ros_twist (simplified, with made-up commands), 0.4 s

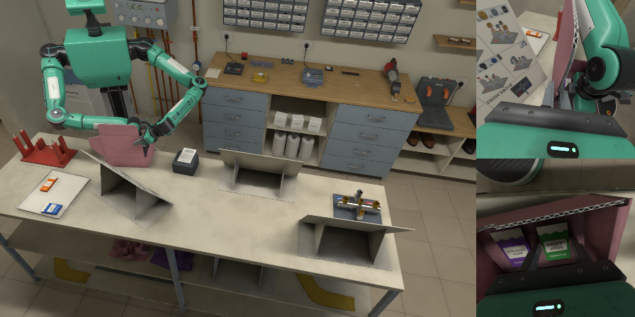R 521 119 21, 12 -4 -99, 31 95 0, 63. L 595 128 187, -23 -79 -57, -95 31 -5, 7. Base. Camera 1946 270 1308, -68 22 -70, 27 96 4

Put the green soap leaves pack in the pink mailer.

right_twist: {linear: {x: -0.001, y: 0.002, z: 0.046}, angular: {x: 0.00, y: 0.00, z: 0.00}}
right_gripper: {position: 0.068}
left_twist: {linear: {x: 0.000, y: 0.000, z: 0.000}, angular: {x: 0.00, y: 0.00, z: 0.00}}
left_gripper: {position: 0.000}
cmd_vel: {linear: {x: 0.000, y: 0.000}, angular: {z: 0.000}}
